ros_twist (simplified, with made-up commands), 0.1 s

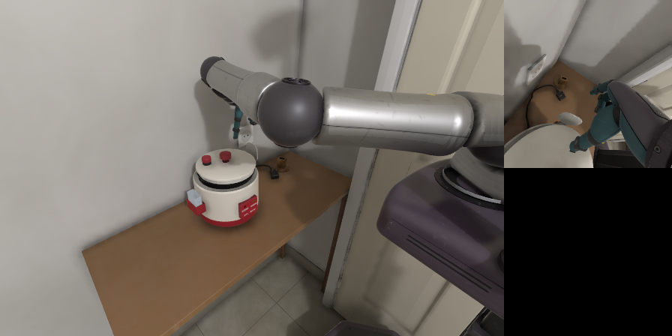R 626 135 1075, 3 -6 -100, 9 -99 6, 72, tips 15 -12 123, 15 105 124, 6 44 75, -10 40 66, -21 39 60. Camera -24 537 1401, 72 -45 -53, -54 -84 -1

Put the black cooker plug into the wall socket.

twist: {linear: {x: 0.007, y: -0.049, z: 0.004}, angular: {x: -0.18, y: 0.03, z: 0.44}}
gripper: {position: 0.055}
thumb: {thumb_x: -0.001, thumb_y: 0.171, thumb_z: 0.020}
index: {index_x: 0.001, index_y: -0.172, index_z: 0.021}
middle: {middle_x: 0.000, middle_y: 0.000, middle_z: 0.000}
ring: {ring_x: 0.000, ring_y: 0.000, ring_z: 0.000}
little: {little_x: 0.000, little_y: 0.000, little_z: 0.000}
